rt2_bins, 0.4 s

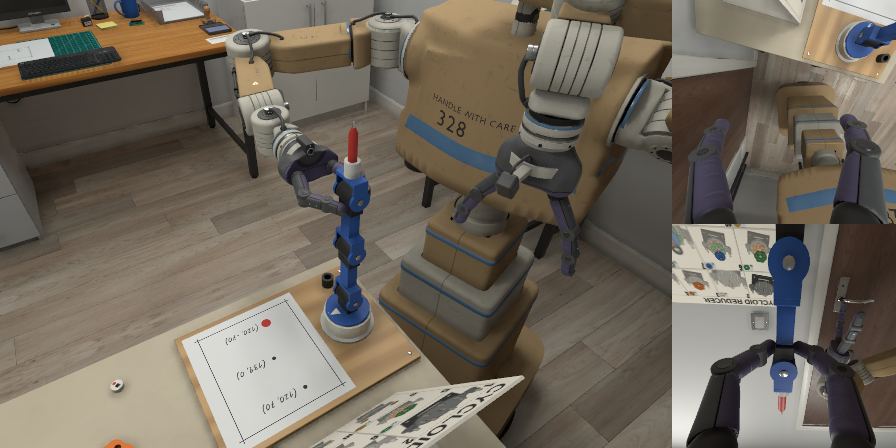R 473 -16 1043, 28 96 1, -96 28 0, 17, tips 0 -17 147, 0 17 147. L 369 177 1025, 0 0 -100, 0 -100 0, 126, tips 0 75 146, 0 -74 147. Base. Camera 847 296 1422, -57 -51 -65, -67 74 0

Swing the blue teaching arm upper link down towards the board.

0 129 128 128 129 133 128 255 128 152 112 128 95 105 128 128 128 128 128 128 0 128 128 128 128 128 128 128 128 128
